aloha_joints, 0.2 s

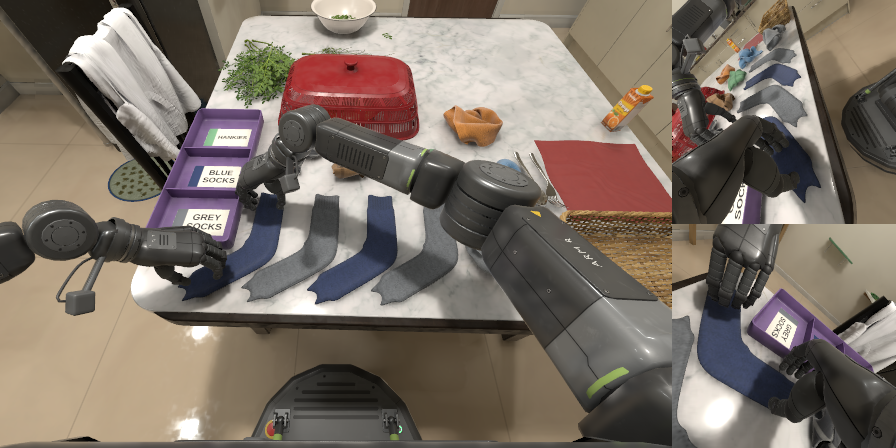R joints 74 -1 -79 59 87 -57 -36, 502 157 37, 0 0 -100, 3 100 0, 44, tips 15 17 124, 21 76 125, 4 77 125, -12 77 122, -28 79 109. L joints 45 81 -63 123 96 -45 -42, 331 258 38, 0 0 -100, -31 95 0, 40, tips 15 -19 125, 21 -74 125, 4 -74 125, -12 -76 122, -28 -78 109. Torso joints 245. Base. Head 0 52. Camera 108 3 560, 55 0 -84, 0 -100 0
[0.789, 1.414, -1.099, 2.149, 1.682, -0.787, -0.735, 0.42, 0.015, -0.019, 0.125, 0.021, -0.074, 0.125, 0.004, -0.074, 0.125, -0.012, -0.076, 0.122, -0.028, -0.078, 0.109, 1.291, -0.018, -1.384, 1.035, 1.525, -0.997, -0.626, 0.46, 0.015, 0.017, 0.124, 0.021, 0.076, 0.125, 0.004, 0.077, 0.125, -0.012, 0.077, 0.122, -0.028, 0.079, 0.109, 0.245, 0.000, 0.000, 0.000, 0.001, 0.906]

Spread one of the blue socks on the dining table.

[0.778, 1.407, -1.105, 2.140, 1.674, -0.775, -0.741, 0.42, 0.015, -0.019, 0.125, 0.021, -0.075, 0.125, 0.004, -0.074, 0.125, -0.012, -0.076, 0.122, -0.028, -0.078, 0.109, 1.280, -0.024, -1.386, 1.022, 1.521, -0.990, -0.637, 0.46, 0.015, 0.017, 0.125, 0.021, 0.076, 0.125, 0.004, 0.077, 0.125, -0.012, 0.078, 0.122, -0.028, 0.079, 0.109, 0.245, 0.000, 0.000, 0.000, -0.001, 0.904]
